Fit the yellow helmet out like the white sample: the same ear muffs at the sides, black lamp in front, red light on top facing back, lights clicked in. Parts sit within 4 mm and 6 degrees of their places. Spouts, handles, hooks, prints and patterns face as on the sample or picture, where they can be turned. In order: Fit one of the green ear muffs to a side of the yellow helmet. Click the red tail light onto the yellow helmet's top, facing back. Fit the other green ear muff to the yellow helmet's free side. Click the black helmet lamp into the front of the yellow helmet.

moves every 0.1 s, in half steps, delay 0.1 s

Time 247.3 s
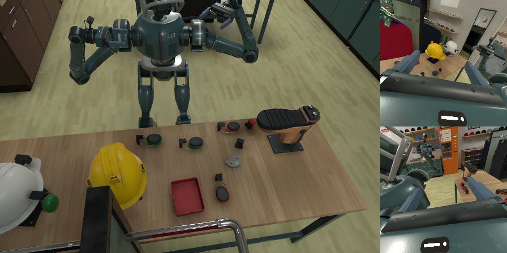C552 R437657501599507510510492401110e360723510 L532643517441508420420497559110e599704548

hold
B502499500
B506495501
B512490502
B519485503
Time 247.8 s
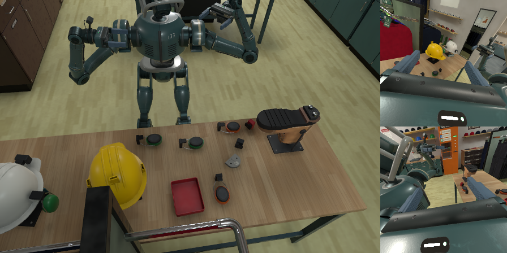C552 R436657499599508510510492401110e358723507 L531643515441507420419497559110e598704546

B526480503
B532476504
B536472505
B540469506
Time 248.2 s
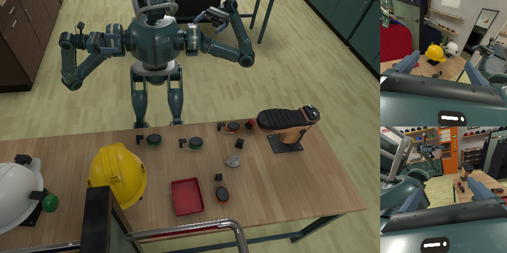C552 R429657485599507511512492401110e351723493 L523643502442507419419497558110e590704534

B544466506
B547464506
B549462507
B550461507
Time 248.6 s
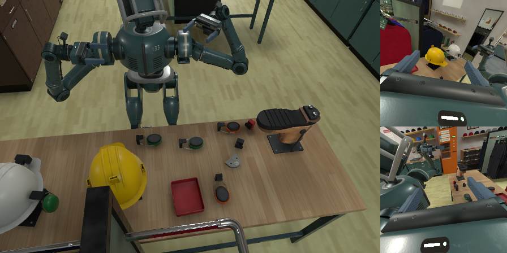C552 R417657464599508513513492401110e339723470 L511643483443507418418497557110e577704516

B550462507
B549462507
B548463507
B545465506
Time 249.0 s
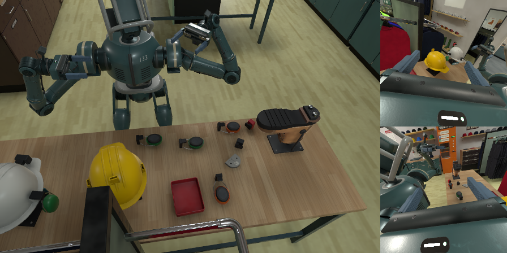C552 R405658441599507515515492402110e328723446 L499643462445508417417497555110e565704497

B542468506
B538471505
B534474505
B528478504
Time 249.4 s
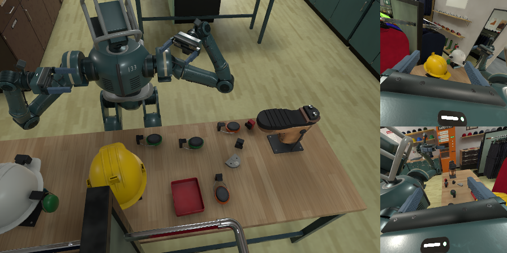C552 R397658422598507516517492402110e319723426 L490643445446508416416497554110e555704481

B522483503
B516487502
B509493501
hold
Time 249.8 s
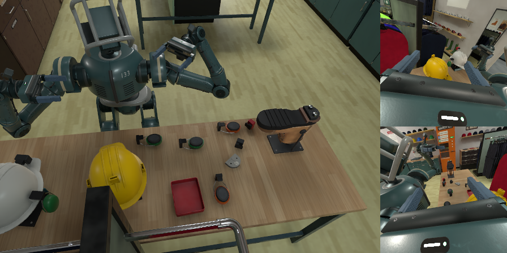C552 R392658414598507517518492402110e315723417 L486643437447508416415497553110e551704474

hold
hold
hold
hold
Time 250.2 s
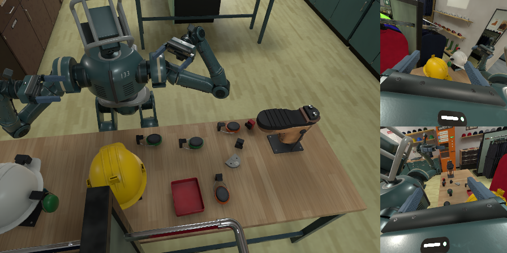C552 R393658414598507517518492402110e315723418 L486643437447508416415497553110e551704474

hold
R523518506500500510492 L501512492501504496460
R549540512498502523500 L503526479501510492460
R572558517495502531500 L505538471502514488460
R578566518496502535500 L505544469502516486460
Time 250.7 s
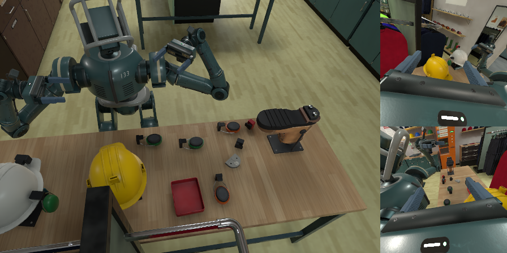C552 R397661416597515517518493402102e314721417 L486646435444510417417500556100e550707471

R580574519496502537500 L505546467502516486460
R580578519496504537500e534462458 L505546467502516486500
R576580520496504537500 L505546467502516486500
R574582518498502535500 L505546467502516486500
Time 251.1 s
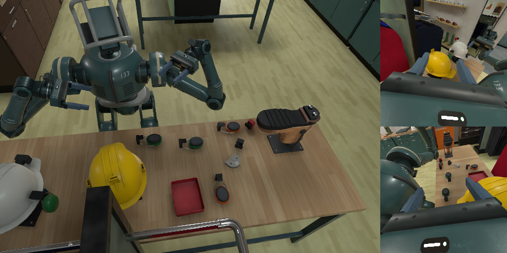C552 R416679420589543514518494402102e320712408 L487656428436517426426508566059e543719463

R570584517498502535500 L505544467502516486500
R568588517497502533500 L505544467503514483500
R565588516495502531500 L507544466503514483500
R563592516497502531500 L507546468502516486500
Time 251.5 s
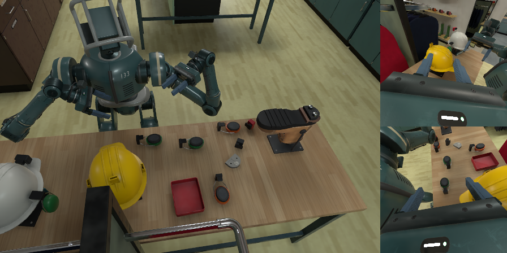C552 R430697424576564512518497402102e334707399 L488665421430526434435515575051e540725461

R559592515497504529500 L506538473500514488500
R557594515497504529500 L505530479500510490500
R555594513496502527500 L502516489
R553594514498502525500
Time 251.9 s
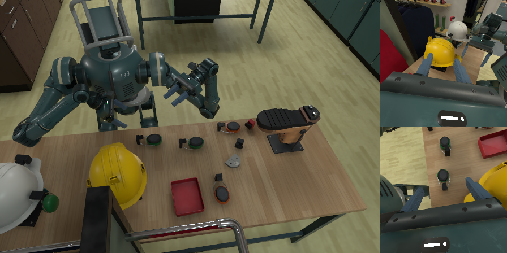C552 R442716427561579509517498401102e350708395 L489673416426532441444519580051e538729460

R551594514498502525500 L500500500
R551596514498502525500e580526503
R551598512498502525500
R547594513498502523500
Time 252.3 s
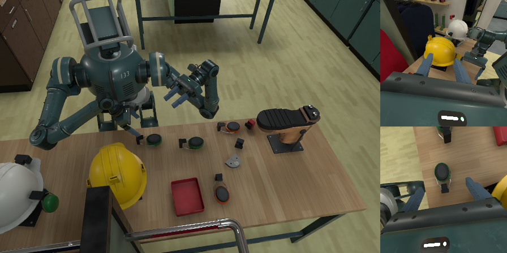C552 R453737430546589507516499401102e366713395 L489673416427532440443519580051e538729460

R536578510497500519500
R528558508498500512500
R517536505499500508500
R509518503
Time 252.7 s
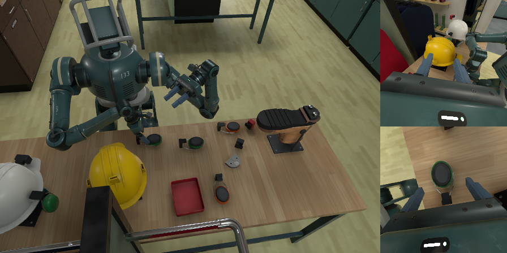C552 R459751432535593505516500401102e374715397 L489673416427532440443519580051e538729460

R502508500
R502504500
R502504500
hold
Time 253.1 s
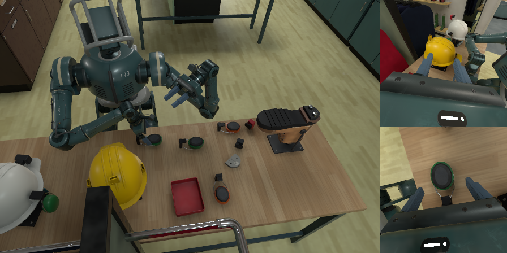C552 R461754432534594505516500401102e376716397 L489673416427532440443519580051e538729460

hold
hold
R507528503
R515556506
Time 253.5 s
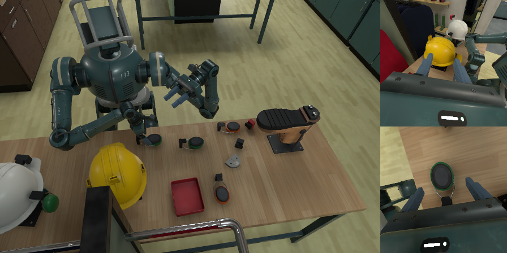C552 R461756432534594505516500401102e376717398 L489673416427532440443519580051e537729460

R518566509
R515558508
R513544504500502500500
R511532502
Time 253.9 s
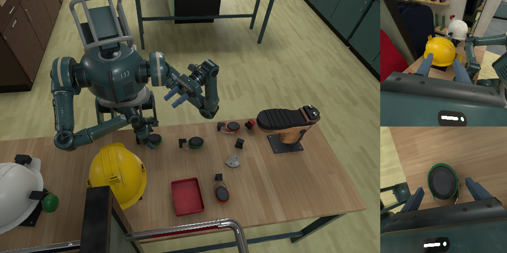C552 R464768434533594505516500401102e378723401 L489673416427532440443519580051e538729460

R506518501
R502506500
hold
R500498500500500500460
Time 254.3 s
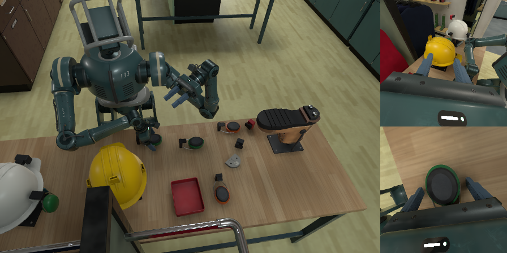C552 R465770434534594505516500401102e378724401 L489673416427532440443519580051e538729460

R500500500500500500460
R500500500500500500460
R500500500500500500460
R500500500500500500460
